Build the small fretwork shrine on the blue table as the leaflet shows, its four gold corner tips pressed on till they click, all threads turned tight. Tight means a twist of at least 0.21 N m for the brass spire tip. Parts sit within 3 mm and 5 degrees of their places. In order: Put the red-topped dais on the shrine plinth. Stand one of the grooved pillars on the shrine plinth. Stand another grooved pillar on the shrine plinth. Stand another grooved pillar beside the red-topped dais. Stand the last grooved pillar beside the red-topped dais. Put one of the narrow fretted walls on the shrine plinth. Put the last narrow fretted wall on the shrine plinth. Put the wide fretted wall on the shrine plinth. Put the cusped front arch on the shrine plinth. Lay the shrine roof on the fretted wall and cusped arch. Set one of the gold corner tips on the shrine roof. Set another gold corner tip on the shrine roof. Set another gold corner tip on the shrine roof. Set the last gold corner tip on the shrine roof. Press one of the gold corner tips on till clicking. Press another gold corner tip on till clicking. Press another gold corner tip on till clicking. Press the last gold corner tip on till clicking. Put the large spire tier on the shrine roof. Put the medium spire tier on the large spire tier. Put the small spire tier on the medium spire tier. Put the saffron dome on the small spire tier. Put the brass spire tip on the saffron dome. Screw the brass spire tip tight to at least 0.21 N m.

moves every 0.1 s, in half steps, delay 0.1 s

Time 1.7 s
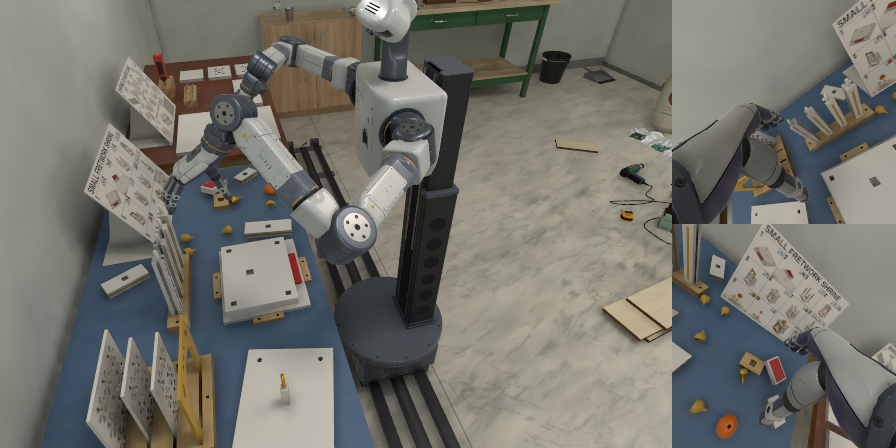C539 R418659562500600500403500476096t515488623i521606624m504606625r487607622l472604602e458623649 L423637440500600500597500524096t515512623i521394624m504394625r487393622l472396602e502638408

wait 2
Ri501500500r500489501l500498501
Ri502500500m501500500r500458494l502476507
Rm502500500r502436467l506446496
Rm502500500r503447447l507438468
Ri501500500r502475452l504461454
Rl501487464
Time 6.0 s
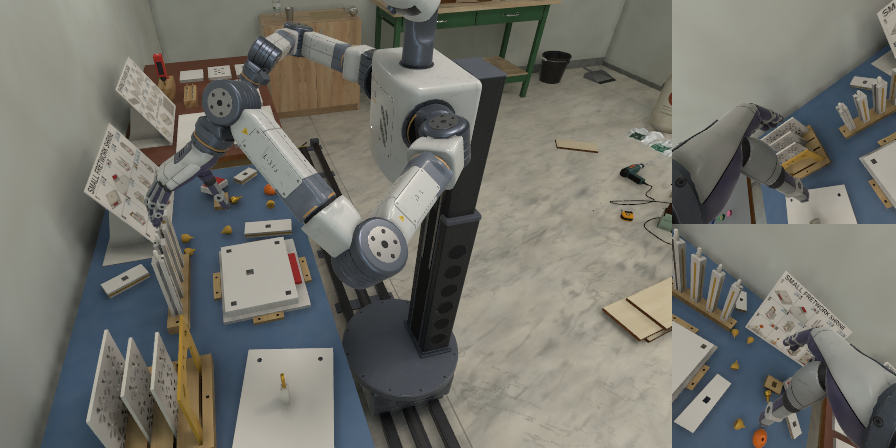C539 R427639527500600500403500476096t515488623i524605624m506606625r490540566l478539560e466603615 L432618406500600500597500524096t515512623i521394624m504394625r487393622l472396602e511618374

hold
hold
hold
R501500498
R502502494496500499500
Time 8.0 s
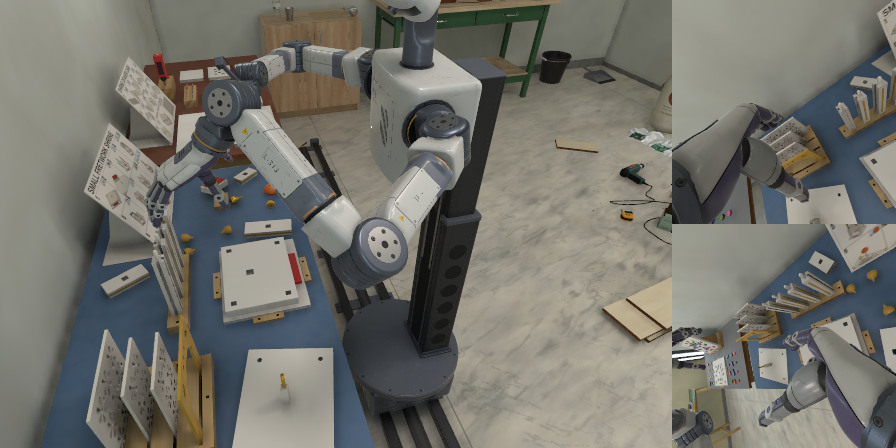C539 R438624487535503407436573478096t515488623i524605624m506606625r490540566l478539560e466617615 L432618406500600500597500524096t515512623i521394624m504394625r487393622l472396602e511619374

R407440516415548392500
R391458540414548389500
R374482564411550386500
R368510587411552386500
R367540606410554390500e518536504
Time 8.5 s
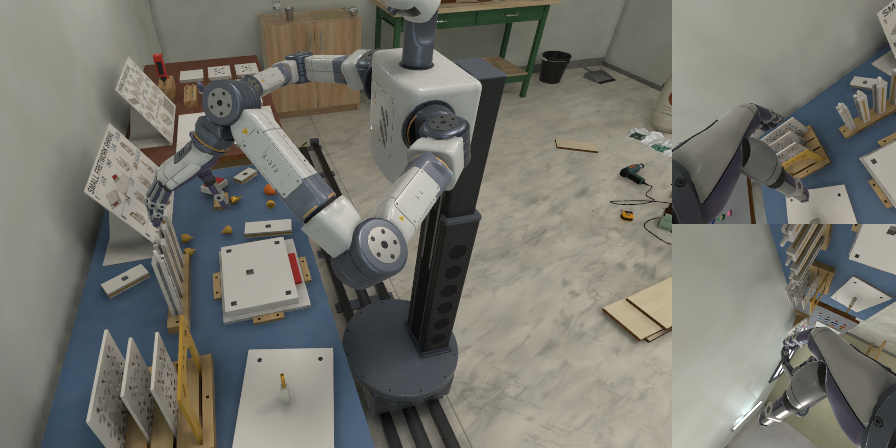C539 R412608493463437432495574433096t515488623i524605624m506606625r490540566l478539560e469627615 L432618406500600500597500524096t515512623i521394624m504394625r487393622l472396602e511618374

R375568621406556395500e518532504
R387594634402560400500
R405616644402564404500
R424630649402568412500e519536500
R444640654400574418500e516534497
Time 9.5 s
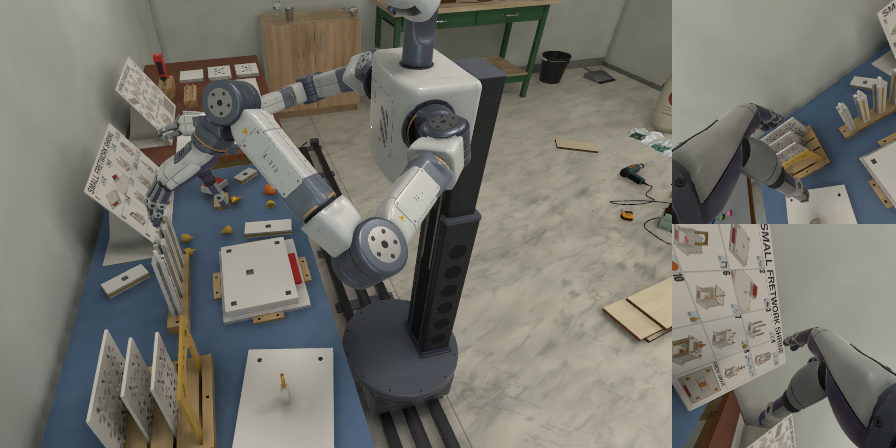C539 R372665563439565545422459453096t515488623i524605624m506606625r490540566l478539560e477645615 L432618406500600500597500524096t515512623i521394624m504394625r487393622l472396602e511618374

R526582560434566464500
R529572544444558467500
R529560533451552472500
R528548523458544475500
R524538515467536480500
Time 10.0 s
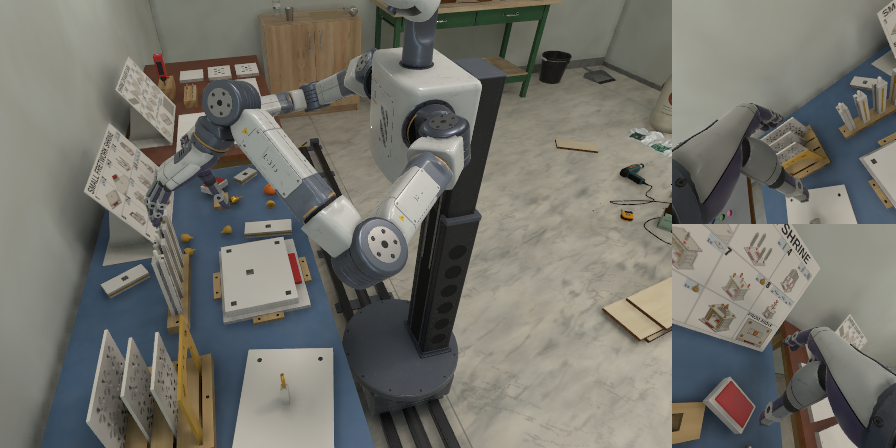C539 R381687577485597519404481521096t515488623i524605624m506606625r490540566l478539560e479651612 L432618406500600500597500524096t515512623i521394624m504394625r487393622l472396602e511618374

R519528511476528485500
R515520505482520490500
R509510503490512492500
hold
hold
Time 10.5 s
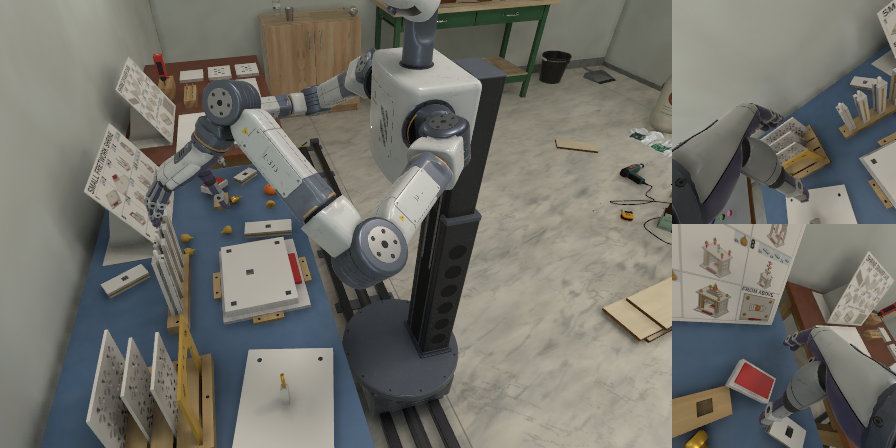C539 R386694578500600500410500544096t515488623i524605624m506606625r490540566l478539560e480654611 L432618406500600500597500524096t515512623i521394624m504394625r487393622l472396602e511618374

hold
hold
R497540501t500505501i500493501m500494500
R497572501501500503500t500512501i500486501m500488500
R500564500t500508501i500491501m500488500
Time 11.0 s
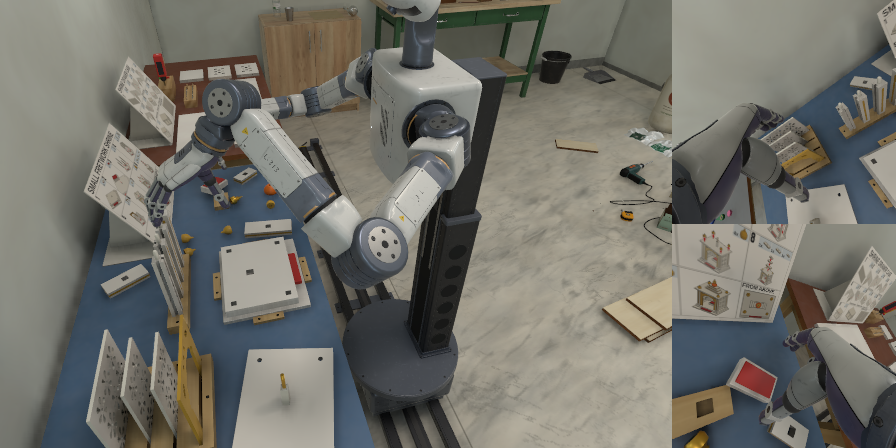C539 R386699579500600500411500545096t515490624i524601625m506603625r490540566l478539560e480654610 L432618406500600500597500524096t515512623i521394624m504394625r487393622l472396602e511618374

Rt500506500i500496500m500495500
Rt500502500
R502500501t500509501i500496500m500497500r500501499l501500499
Rt500503500i500498500l501500500
Rt500510501i500496501m500495500l500501499
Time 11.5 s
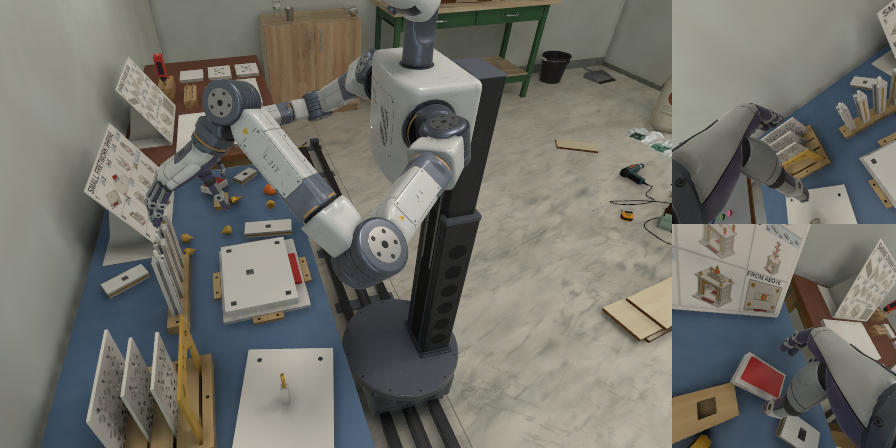C539 R386704579499600500411499545076t515502625i524592626m506594625r490540566l479539559e481657609 L432618406500600500597500524096t515512623i521394624m504394625r487393622l472396602e511618374

R498502499t500502500i500497500m500496500l500500501
R498514495501498498500t500506500l500500499
R497530490t500498499i500499499l500500501
R498546489498496499500t500505500i500499500m500496500l500500499
R497556490498496499500t500514499i500494500m500491499r500500497l501500498
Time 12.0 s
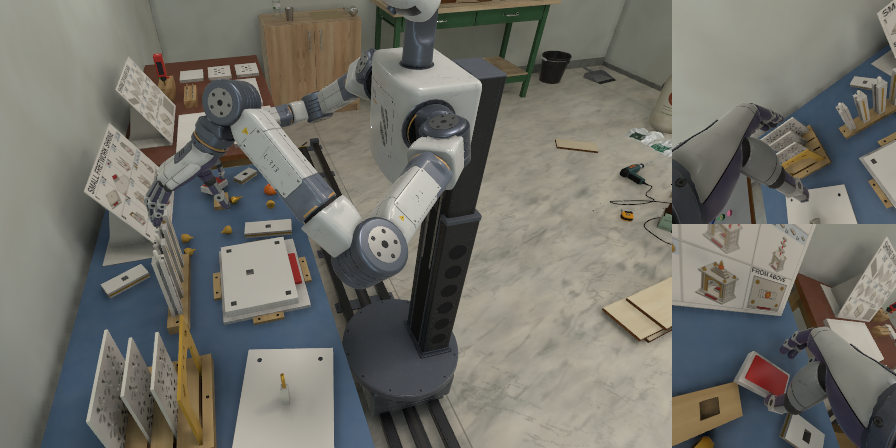C539 R385708578500600500410500544067t515507625i524589625m506589625r490541566l478539559e481658608 L432618406500600500597500524096t515512623i521394624m504394625r487393622l472396602e511618374

R498550495t500509500i500490500m500490500r500500501l501500500
R499536497t500503500i500489500m500495500
R500520500t500496500i500495500m500500501r500500502
Rt500508499i500499500m500498500
Rt501521496i499496499m500492498r500500497l500500498
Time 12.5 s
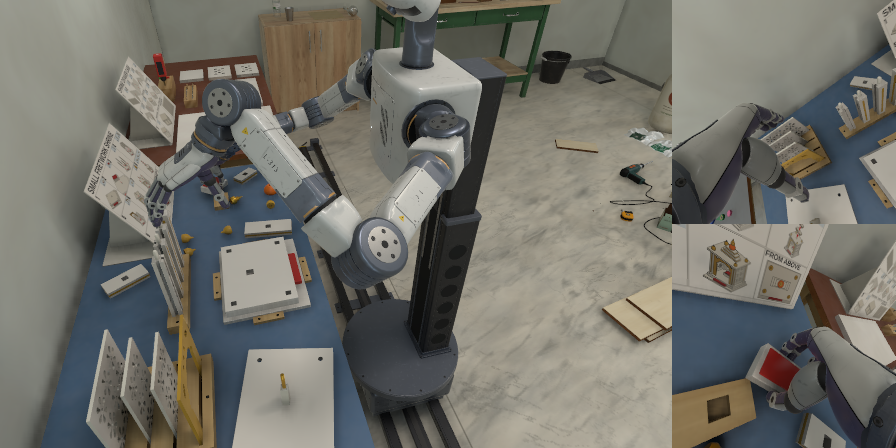C539 R385717577500600500409500542053t515513625i524580626m506582626r490540566l479539559e481662605 L432618406500600500597500524096t515512623i521394624m504394625r487393622l472396602e511618374

Rt502531493i499490499m500487497
Ri499487498m500486496r500500497l501500497
Rt502528493i499485498m500484496r500500497l501501497
Rr500500497
Rr500500497l500500498
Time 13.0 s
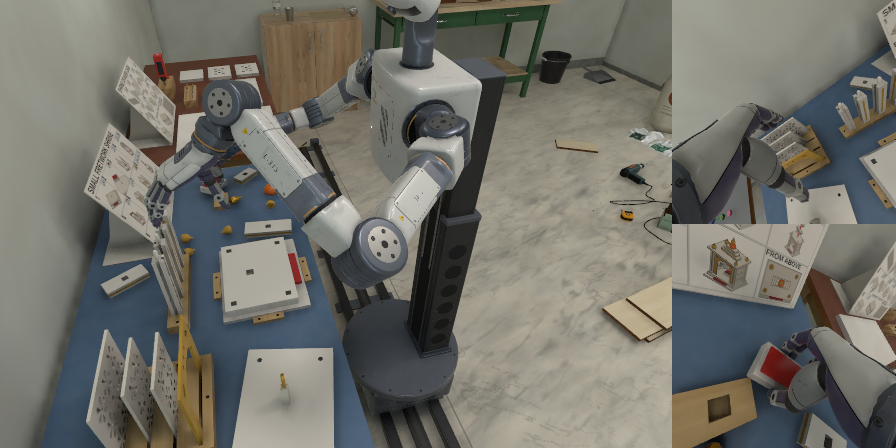C539 R385718577500600500409500542048t515518624i524581625m506581625r490540562l479540556e482662605 L432618406500600500597500524096t515512623i521394624m504394625r487393622l472396602e511618374

Rr500500497l500500498
hold
Rr500501497l500501498
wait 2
R500488500r500501499l500501499
R501472498
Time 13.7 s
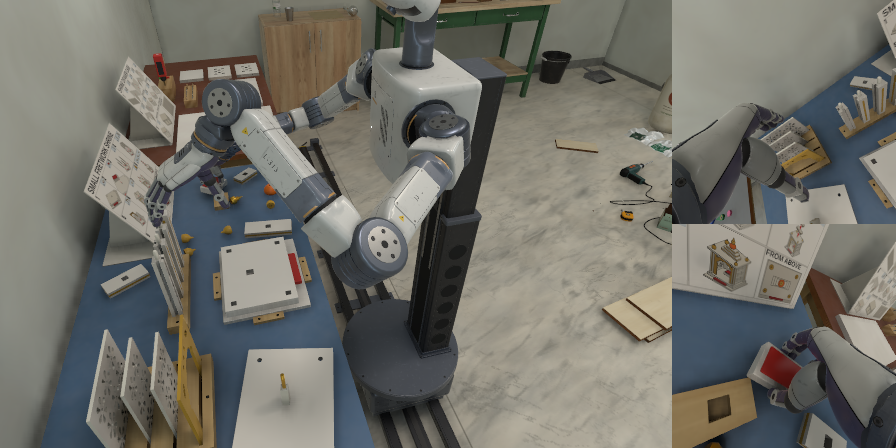C539 R385718577500600500409500542048t515517624i524581625m506581625r490541557l479541552e482662605 L432618406500600500597500524096t515512623i521394624m504394625r487393622l472396602e511618374

R502444494
R505424485500498500500r499501499l500501499e492474516
R517424459500492500500
R531442430500488500500
R540468410500484500500
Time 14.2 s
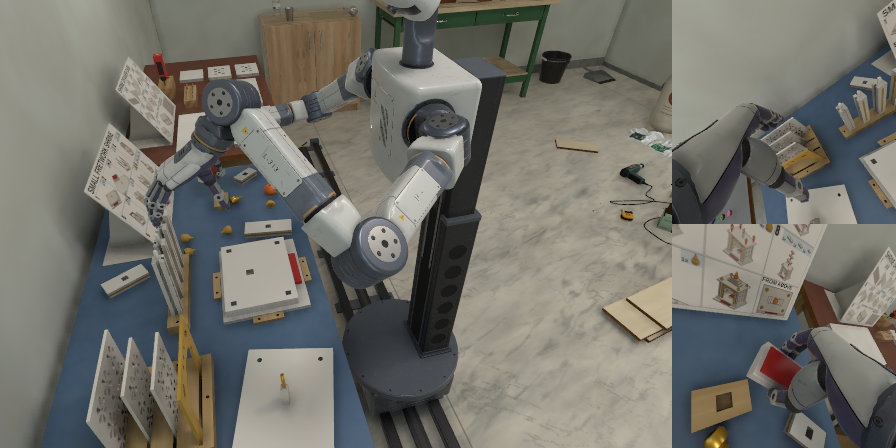C539 R387703571500600500408500539048t515517624i524581625m506581625r490542556l478542551e480658607 L432618406500600500597500524096t515512623i521394624m504394625r487393622l472396602e511618374

R543488403501482498500
R545500397501482498500
R545500397500482500500
R545500397500482500500e489520466
R546500400500482500500e487518464
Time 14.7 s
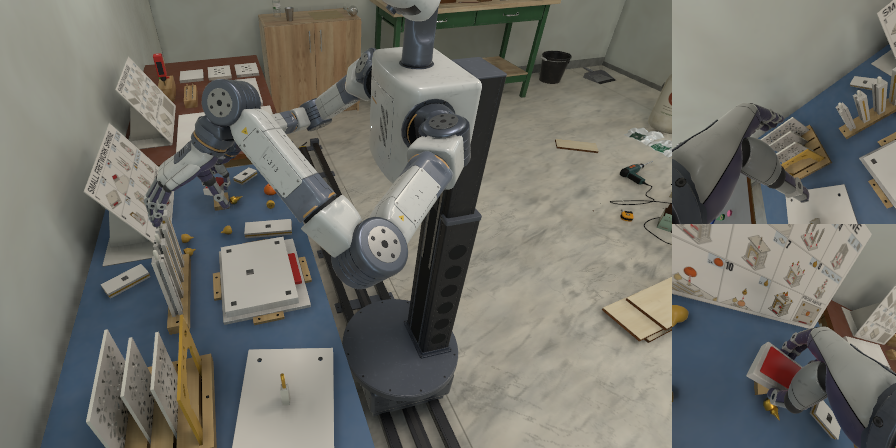C539 R399700546500600500403500525048t515517624i524581625m506581625r490542556l478542551e480662602 L432618406500600500597500524096t515512623i521394624m504394625r487393622l472396602e511618374

R544500399500482500500e487520459
R543500401500482500500
R544502399501482498500
R544500399500482500500
R545500397500482500500
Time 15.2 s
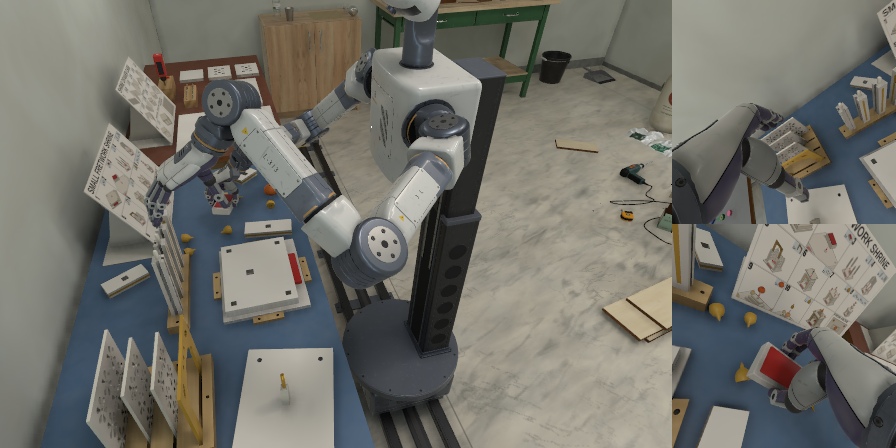C539 R410700521500600501400500510048t515517624i524581625m506581625r490542556l478542551e477668591 L432618406500600500597500524096t515512623i521394624m504394625r487393622l472396602e511618374

R546500400500482500500e487516440
R546500400500482500500e486514438
R545500401500484500500e489512435
R544500399500484500500e490512431
R544500399500482500500
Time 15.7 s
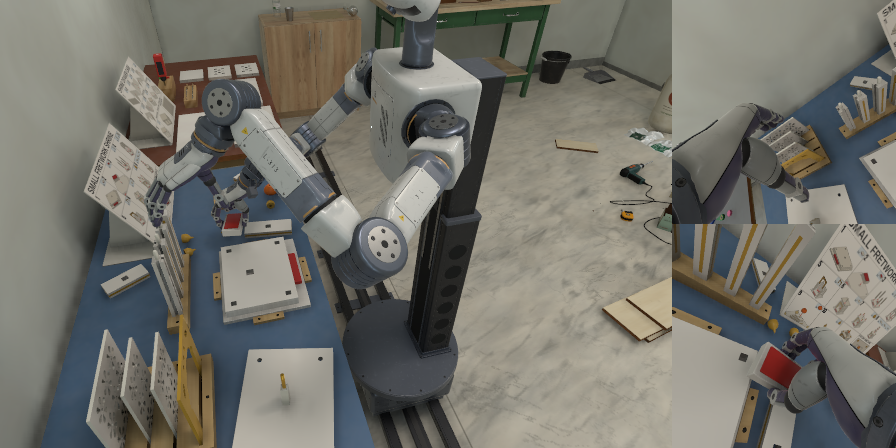C539 R422700495499600501400499494048t515517624i524581625m506581625r490542556l478542551e474672575 L432618406500600500597500524096t515512623i521394624m504394625r487393622l472396602e511618374

R544500399500482500500
R544500399500482500500
R546502400498482499500
R544506405498482499500e499500430
R531518430499488502500
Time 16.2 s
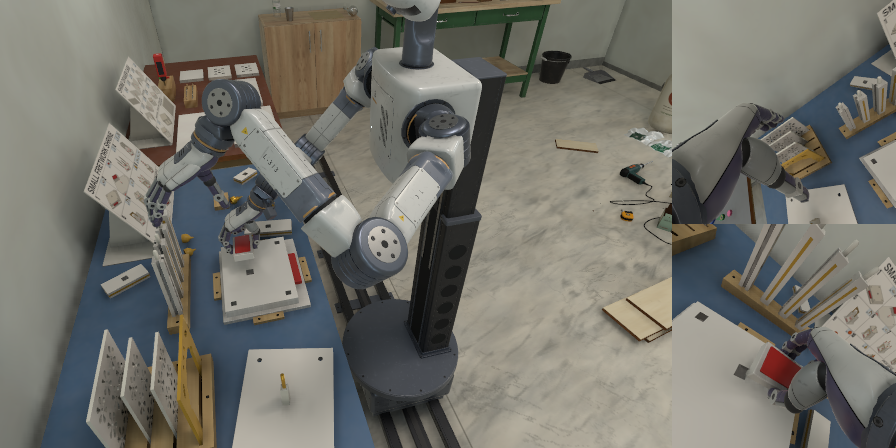C539 R433701470500600501402500479048t515517624i524581625m506581625r490542556l478542551e473674556 L432618406500600500597500524096t515512623i521394624m504394625r487393622l472396602e511618374

R516530461499494502500
R507526486
R503512497
hold
hold
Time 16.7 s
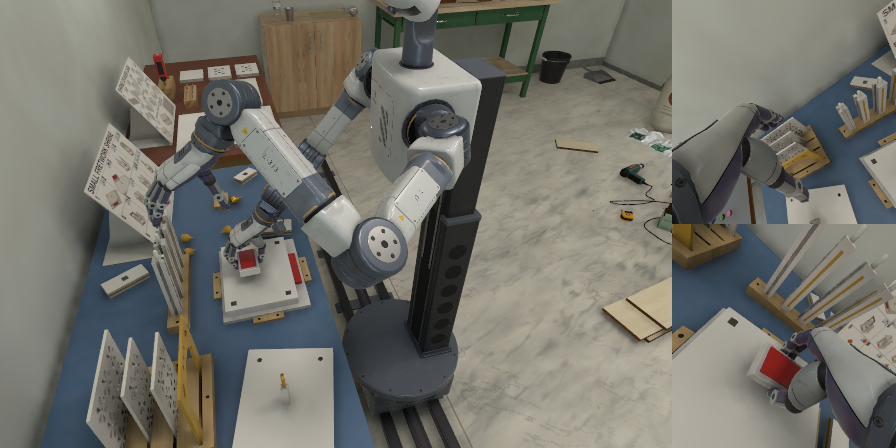C539 R437706462499600501403499475048t515517624i524581625m506581625r490542556l478542551e474675549 L432618406500600500597500524096t515512623i521394624m504394625r487393622l472396602e511618374

hold
R498500499504500501500
R499502497506500502500
R499506496508502503500
R501510498508502503500
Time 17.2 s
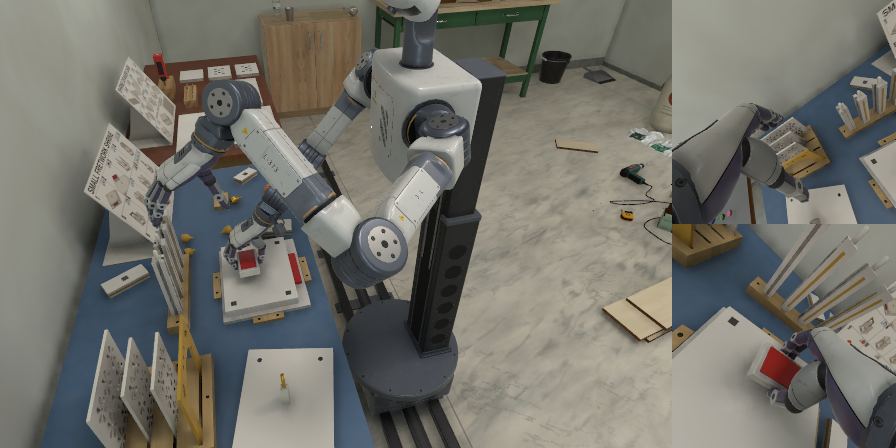C539 R437706462498600503403499475048t515517624i524581625m506581625r490542556l478542551e474675548 L432618406500600500597500524096t515512623i521394624m504394625r487393622l472396602e511618374

R501514498506502502500
R500516500
R500520500
R500520500t503529493
R500518500
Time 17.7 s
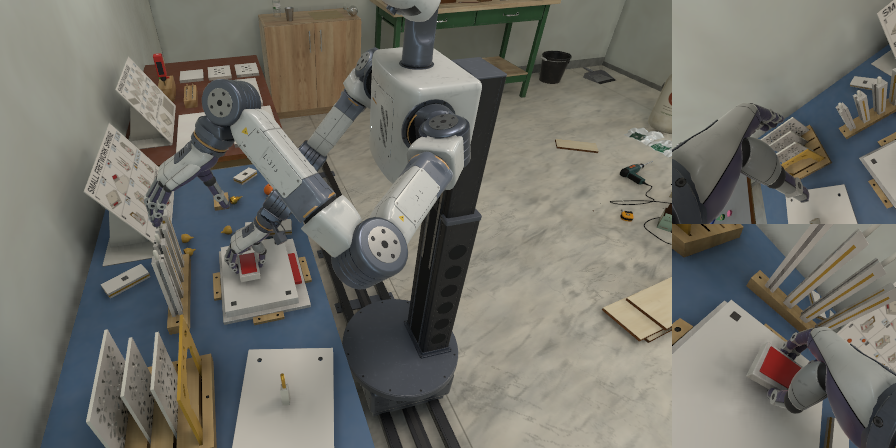C539 R436710462497600506403498476048t515517624i524580625m506581625r490542556l478542551e475675546 L432618406500600500597500524096t515512623i521394624m504394625r487393622l472396602e511618374

R500514500
R500508500
hold
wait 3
Li501500500r500508501l500501501
Li502500500m501500500r500538496l502520507
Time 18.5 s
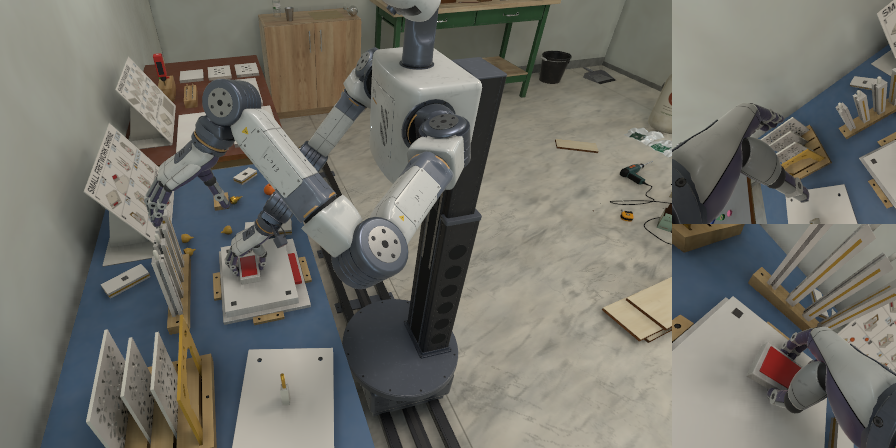C539 R436712462497600506403498476048t516517624i524580625m506581625r490542556l478542551e476676547 L432618406500600500597500524096t515512623i521394624m504394625r487393622l472396602e511618374

Lm502500500r502563471l505552499
Li502500500r502555450l507563472
Lr502529451l505543452
Lr501506471
Ll500500480
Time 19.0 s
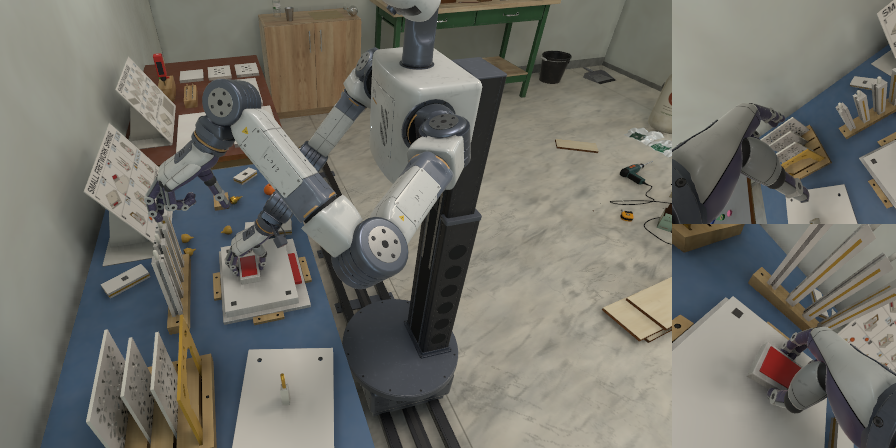C539 R436712462497600506403498476048t516517624i524580625m506581625r490542556l478542551e476676547 L432618406500600500597500524096t515512623i524395624m506394625r489460572l479462571e511618374

Lr501499497
Rt501515498i500493500m500492499 L492508506t500489501i500515501m500512500l501500498
Rt501500500i500499500m500499500 L479522516t500488501r500500499
R500502500t500498500i500502500m500502500 L463542532t500487501i500513500m500512500
Rt500496500i500504500m500504500 L446558545t500488500i500510500m500512500
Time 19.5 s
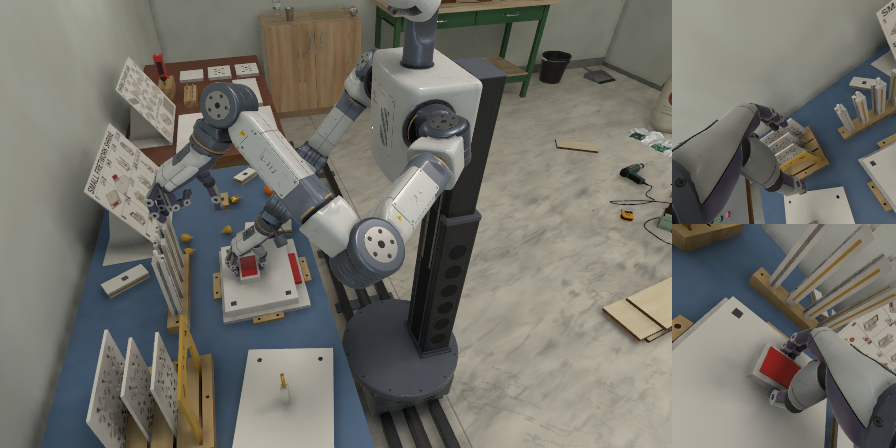C539 R436712462497600506403498476050t516516624i524581626m506581625r490542556l478542551e476676547 L430620408500600500597500524080t515502624i524409626m506404625r490460566l479461560e510619375

R503494499t500488500i500510500m500510500r500499502l500499501 L436568554t500487500i500512500m500512500
R501482498t500487500i500511500m500511500r501497503l501498505 L433572557t500488500i500511500m500512500
R499458502500498500500t500491500i500504500m500505500r500498506l500498503 L435572558t500496500i500504500m500505500
R498436506t500498500m500499500r500499504l501498505e478482501 L435574558t500496500i500502500m500505500
R495426526500494500500r500500503l500500503e471478522 L436572556t500497500
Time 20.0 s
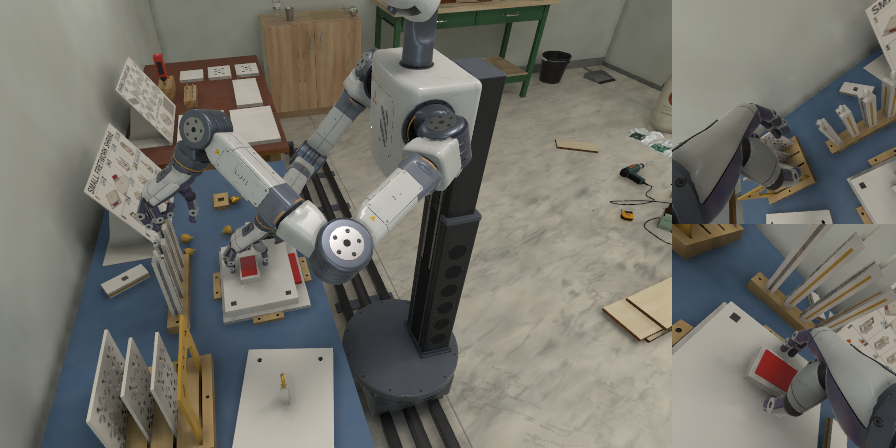C539 R437707462497600506403498475073t515503624i524591626m506592625r490540560l478540554e475675546 L414638422500600500597500524053t515488624i524421626m506419625r490460566l479461560e500626384

R488430559500486500500r500500502 L433572557
R481438589499480497500r500500502l500500502 L433572557t500495499i500504499m500503499r500500499l500500499
R478444598499478497500r500500502 L434570560t500500499i500501500m500501500r500499500l500500499
R477446600499476497500r500500502 L442564551t500499500l500499500
R480448599498476499500r500500502l501500501e491466609 L454552539t500501500l500500501
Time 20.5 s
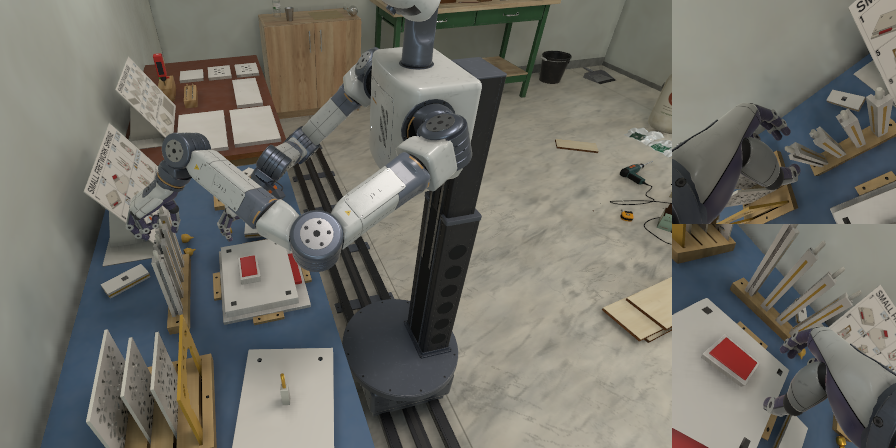C539 R433690479496600505408499462070t516504625i524590626m506589625r490540564l478540558e469671562 L397656436501600500597499524045t515484624i524424625m506423625r490460566l479461559e489632398

R480448599498476499500 L470532524t500500501i500499500
R480448599499478497500 L488512511r500501500
R478446598499478497500l500499501
R478446598499476497500
R478446598499476497500
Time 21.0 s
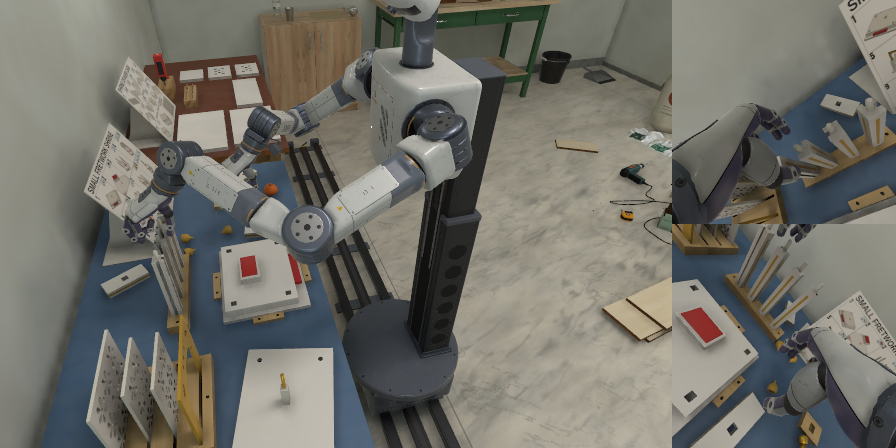C539 R427677504496600503417499444070t516504625i524590626m506589625r490540566l479539559e469661589 L392661440500600500597500524047t515484625i524422625m506422625r490460566l478461560e485634405

R479448601499476497500 L500500500
R479448601499478497500
R477448600499478497500
R478448598499476497500
R478448598499476497500
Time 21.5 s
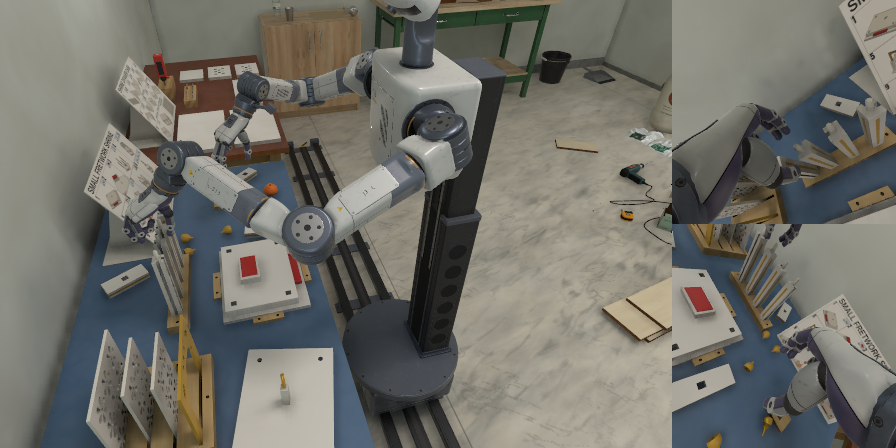C539 R422663530498600502431499428070t516504625i524590626m506589625r490540566l478539560e476646612 L392661440500600500597500524047t515484625i524422625m506422625r490460566l478461560e485635405

R478448598499478497500
R477446600499478497500
R479448601499476497500
R480448599499476497500
R482454587501478498500
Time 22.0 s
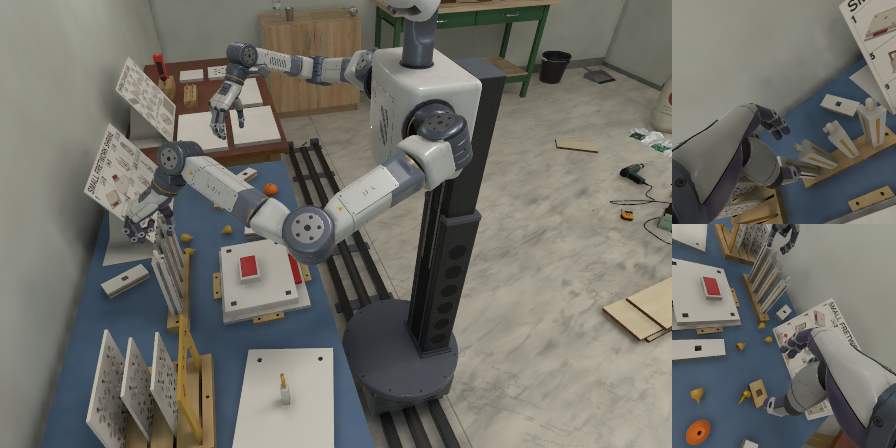C539 R416650555499600500447500415070t516504625i524590626m506589625r490540566l478539560e484633625 L392661440500600500597500524047t515484625i524422625m506422625r490460566l478461560e485635405

R484464569501484498500
R489478543501490498500
R495490520
hold
hold
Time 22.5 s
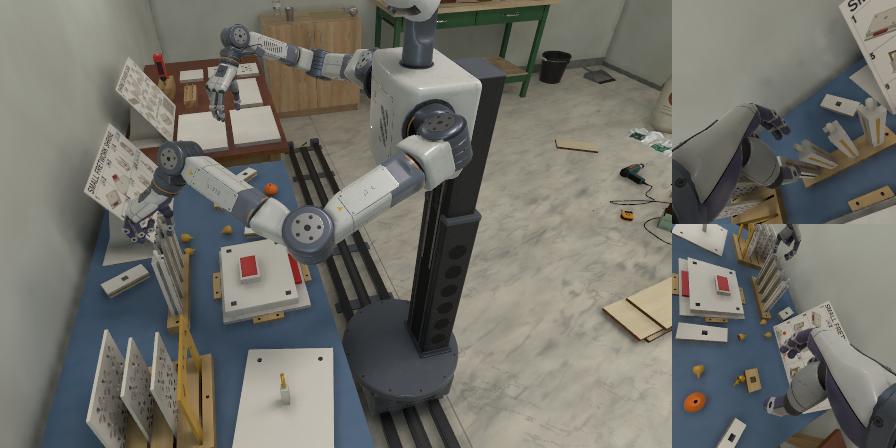C539 R413643567500600500456500410070t516504625i524590626m506589625r490540566l478539560e485628627 L392661440500600500597500524047t515484625i524422625m506422625r490460566l479461560e485635405

R500500500 L498514506t500499500
L496530511t500493499i500503500m500503499r500500499l500500499
L495548513t500497500m501503500r500499500e499516510
L494556511498498499500t500492499i500504500m500504499r500499499e501516509
L497550508t500497500i500504500m500504500r500500501
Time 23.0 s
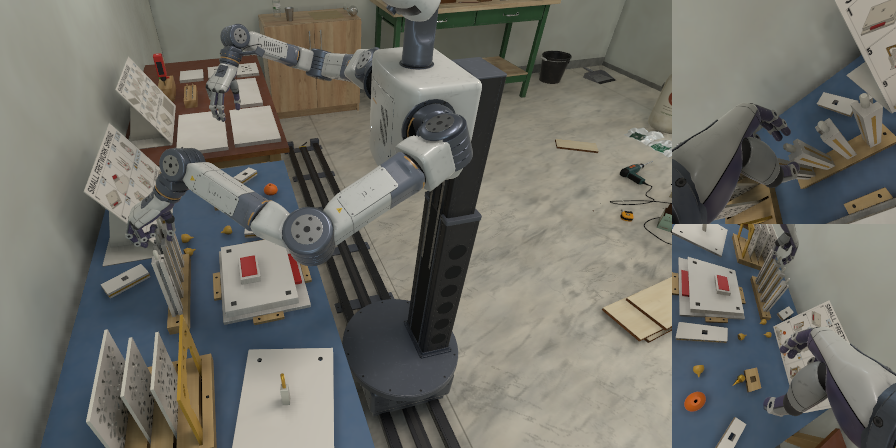C539 R413643567500600500456500410070t516504625i524590626m506589625r490540566l478539560e485628627 L391668442500600500597500525040t515480624i524425625m506425625r490460566l478461559e485637406

L499536502t500489500i500512500m500511500
L500518500i500511500m500511501
Lt500493499i499504499m500503499r500500499
Lt502481494i498508497m500507497r500500497l501499498
Lt503469487i498514495m499512494
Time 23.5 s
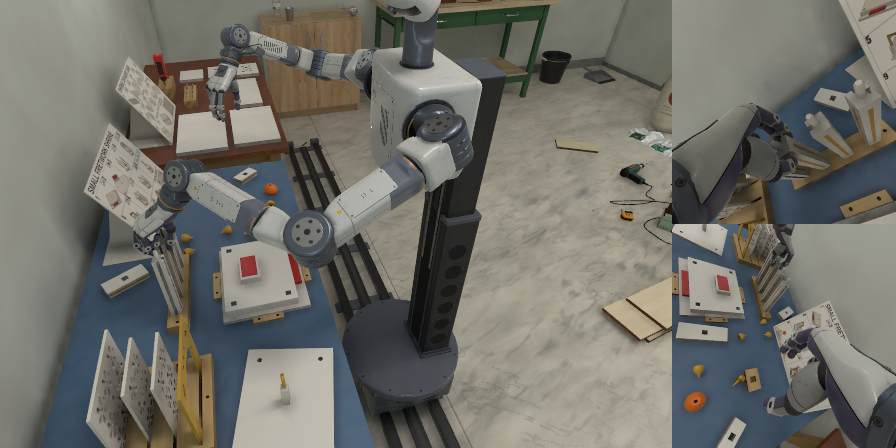C539 R413643567500600500456500410070t516504625i524590626m506589625r490540566l478539560e485628627 L391674443500600499597500525023t515472624i524433625m506433625r490460566l478461559e486639407

L500500500t503470487i498516495m499515494r500500497l501499497
Lt503471488i498517495m499515494r500500497
Lr500500497l500500498
Lr500500497l500500498
Lr500500497l500500498
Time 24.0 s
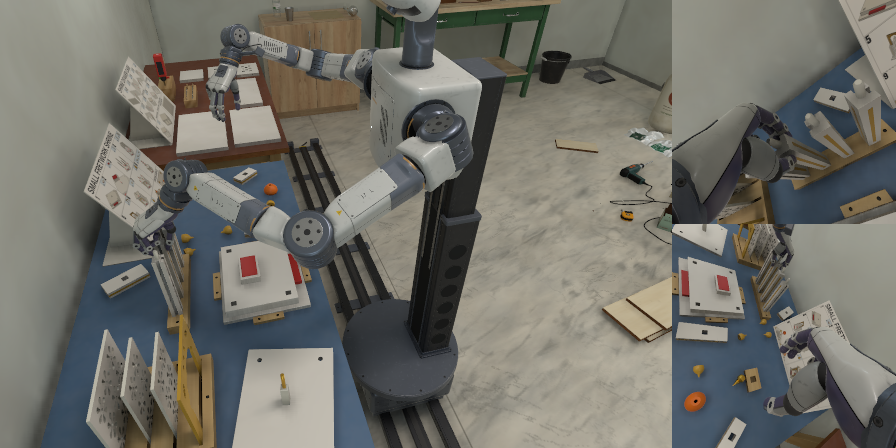C539 R413643567500600500456500410070t516504625i524590626m506589625r490540566l478539560e485628627 L391674443500600499597500525020t515469624i523434625m506434624r490460561l479460555e486639407

hold
Lr500499497l500499498
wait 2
L500488500r500499499l500499498
L500474500
L500454500500502500500
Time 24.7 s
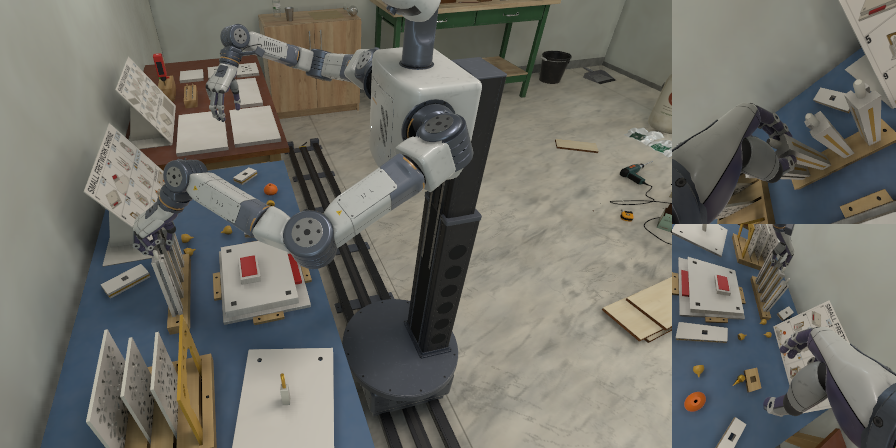C539 R413643567500600500456500410070t516504625i524590626m506589625r490540566l478539560e485628627 L391674443500600500597500525020t515469624i523434625m506434624r490459557l478459552e486639407

L502440501501506498500r499499499
L504420499500518500500
L509408499500530500500
L517410500500536500500
L526422499500538500500
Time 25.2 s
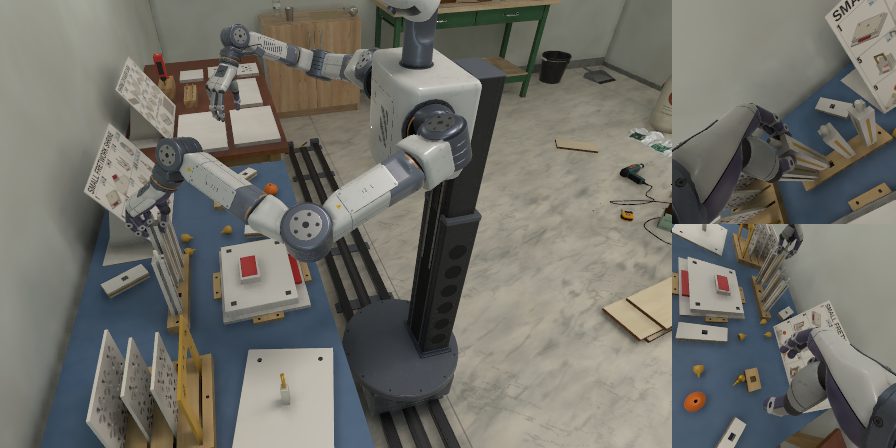C539 R413643567500600500456500410070t516504625i524590626m506589625r490540566l478539560e485628627 L391657443500600499599500514020t515469624i523434625m506434624r490458556l478458551e484632405

L536440500502538501500
L540452499502538501500e519482464
L547466500501538498500
L554476498500540500500t502471487r500499500
L560490498501540498500
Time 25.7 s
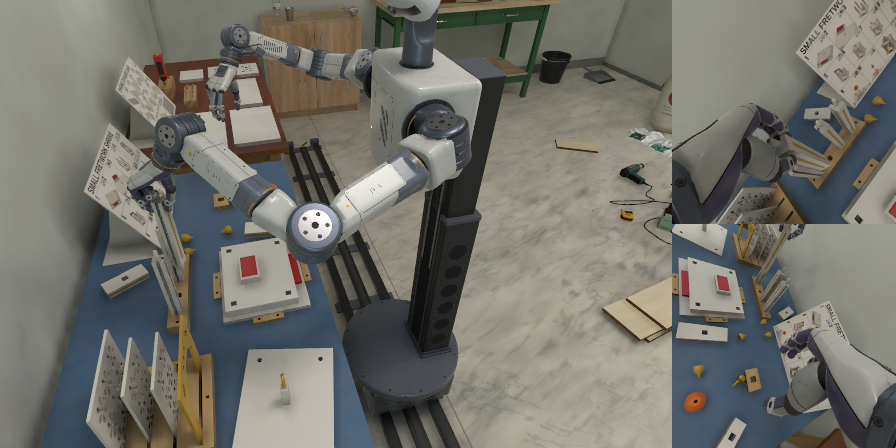C539 R413643567500600500456500410070t516504625i524590626m506589625r490540566l478539560e485628627 L400642443500600500598500481020t515469624i523434625m506434624r490458556l478458551e488627397

L564500499501538498500
L568508499503538499500
L573518498502540501500
L577526498502540501500
L579530498501538498500
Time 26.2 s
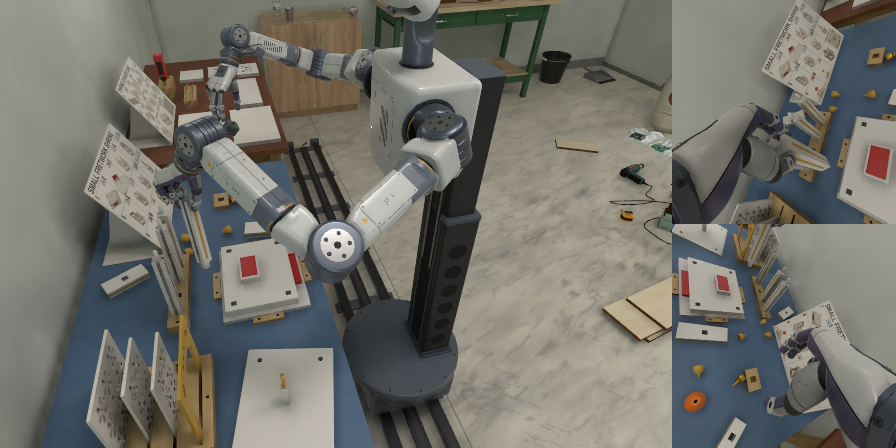C539 R413643567500600500456500410070t516504625i524590626m506589625r490540566l478539560e485628627 L417643442499600500586501448020t514469623i523434625m506434625r490457556l478458551e498631387

L581534499501538498500
L583536500501538498500
L583536500501538498500
L584536498501540498500
L584536498501540498500
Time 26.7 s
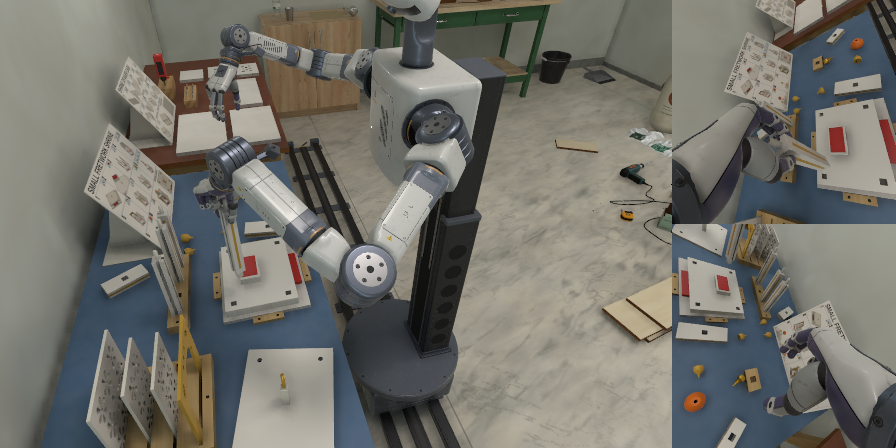C539 R413643567500600500456500410070t516504625i524590626m506589625r490540566l478539560e485628627 L438651442499600500564501423020t514469623i523434625m506434625r490457556l478458551e511637379

L584538498501538498500
L583536500501538498500
L579534498501538498500
L564528499501532498500
L547522500501522498500
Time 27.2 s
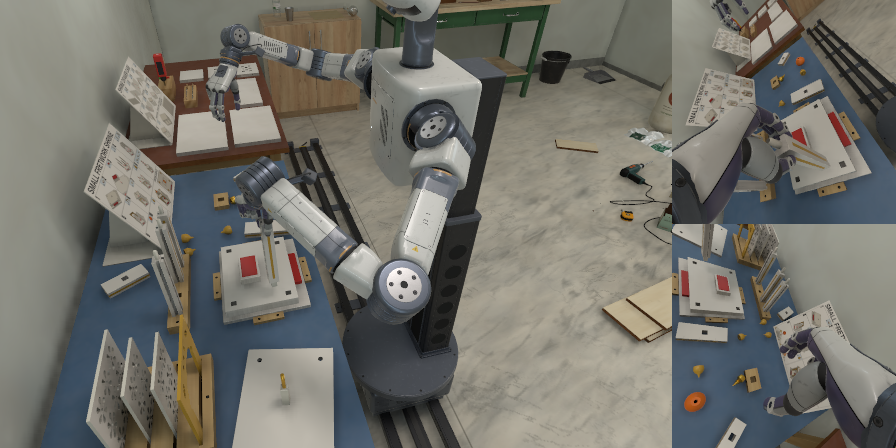C539 R413643567500600500456500410070t516504625i524590626m506589625r490540566l478539560e485628627 L459660442499600501534501406020t514469623i523434625m506434625r490457556l478458551e525641373

L525512500501512498500
hold
hold
hold
L499504502
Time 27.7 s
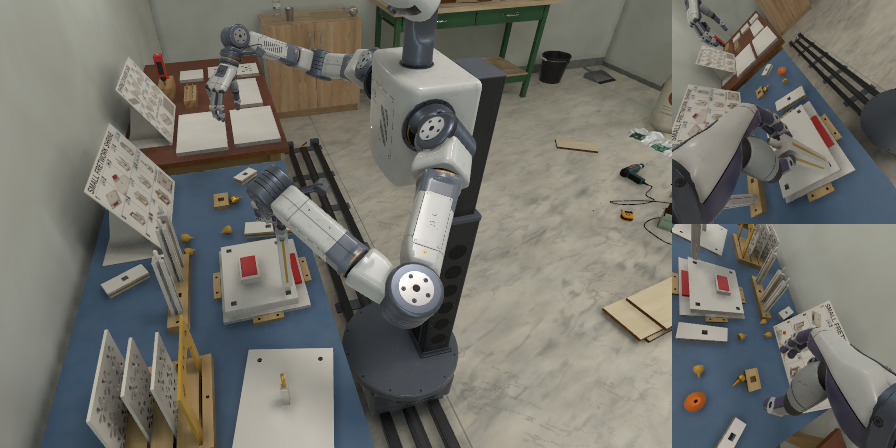C539 R413643567500600500456500410070t516504625i524590626m506589625r490540566l478539560e485628627 L465663442500600501524501403020t514469623i523434625m506434625r490457556l478458551e529641372

L501506503
L501506503e503496497
hold
L500504500
L499508502
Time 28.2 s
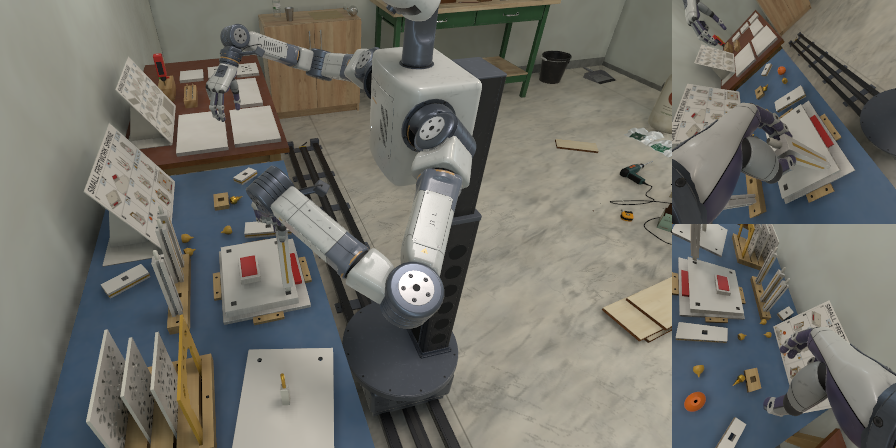C539 R413643567500600500456500410070t516504625i524590626m506589625r490540566l478539560e485628627 L465664442500600501524501403020t514469623i523434625m506434625r490457556l478458551e530641372

L500514500
L500516500
L500518500
L500520500t503472488
L501522498502500501500
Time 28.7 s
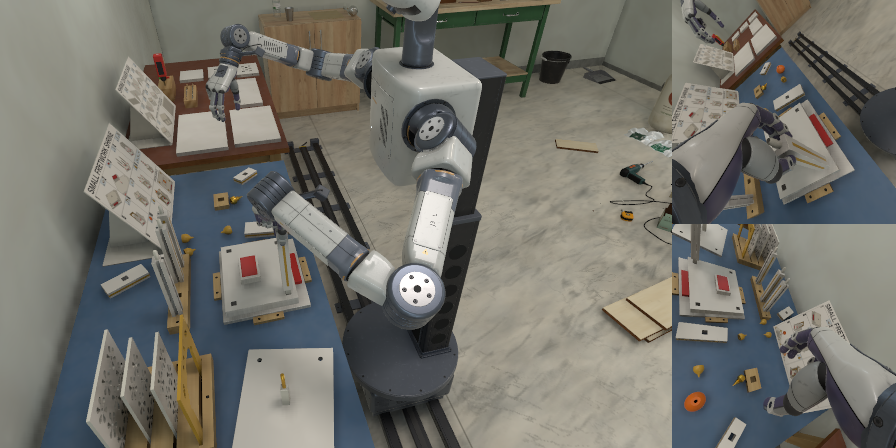C539 R413643567500600500456500410070t516504625i524590626m506589625r490540566l478539560e485628627 L465667443500600501524501403020t514469623i523434625m506434625r490457556l478458551e530642372

L499524497502498501500
L499520496
L499516496502498501500
L499508497502498501500
L500502500
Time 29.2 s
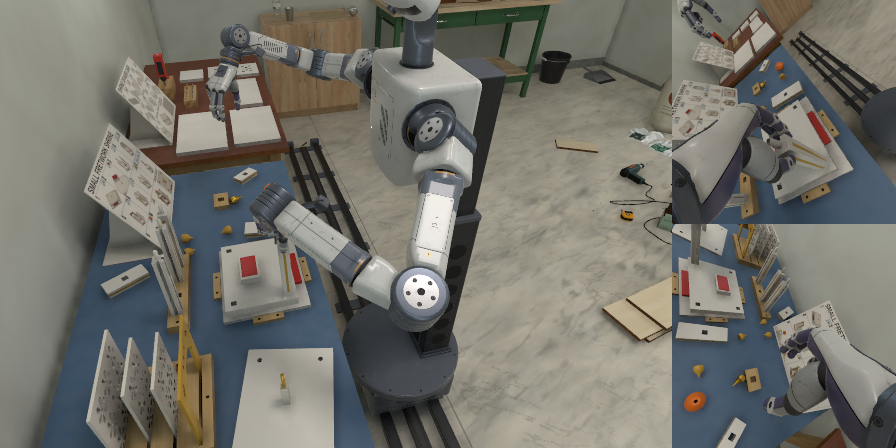C539 R413643567500600500456500410070t516504625i524590626m506589625r490540566l478539560e485628627 L465672442500600502525502403020t514469623i523434625m506434625r490457556l478458551e533644372

hold
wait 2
Lt501485495i499509497m500508497
Lt500501500i500501500m500501500
Lt500502500i500498500m500498500
Lt500503500i500495500m500495500
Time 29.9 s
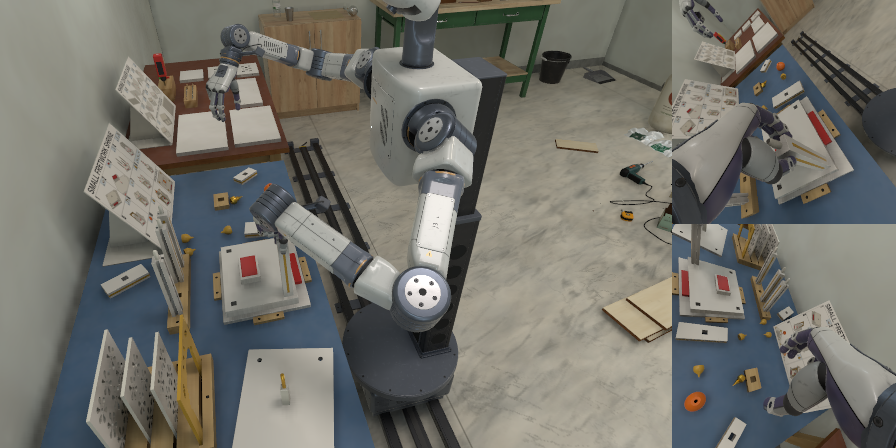C539 R413643567500600500456500410070t516504625i524590626m506589625r490540566l478539560e485628627 L465672442500600503526503403022t514471624i523434625m506434625r490457556l478458551e533644372

Lt500510500i500490500m500490500r500501502l500501501
Lt501511500i500491500m500490500r500502504l501503503
Lt501508500i501495500m500496500r500501503l500501504
Li501500500r500501506l500501503
Lt500501501r500501505l501501506
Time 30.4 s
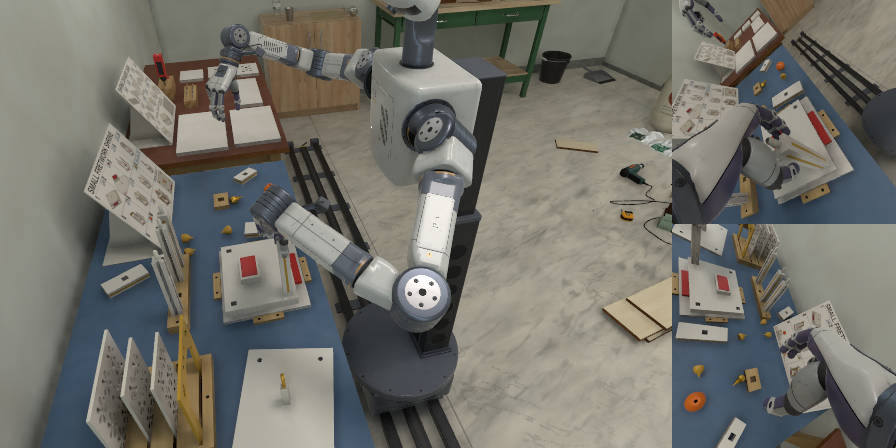C539 R413643567500600500456500410070t516504625i524590626m506589625r490540566l478539560e485628627 L465673442500600503526503403043t515481624i523424625m506423625r490459560l478460554e533644372

Lt500500501i500501500m501501501r500501505
L500494500r500500502
L500480500r500500502
L500462500
L498446499
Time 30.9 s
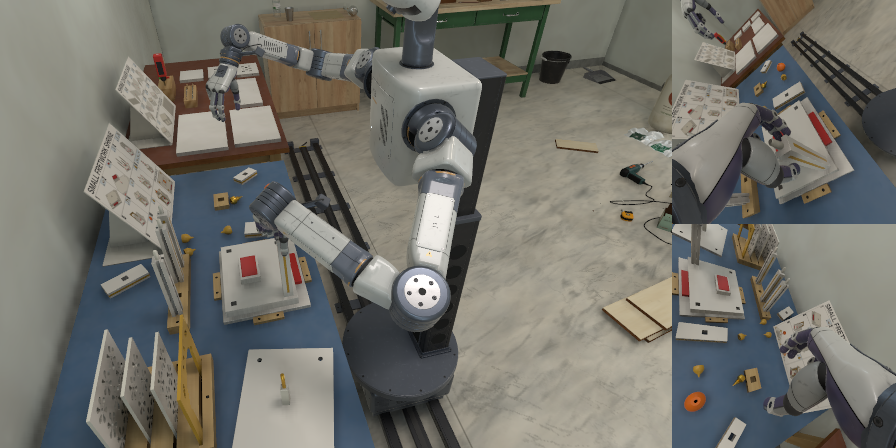C539 R413643567500600500456500410070t516504625i524590626m506589625r490540566l478539560e485628627 L465670442500600503526503403042t515482624i524425625m507425626r490460565l479461559e533643372

L496432499500496500500t500503500i500497500m500497500
L492418497501488498500
L480418495500478500500
L463426491500468500500
L445446489498462499500
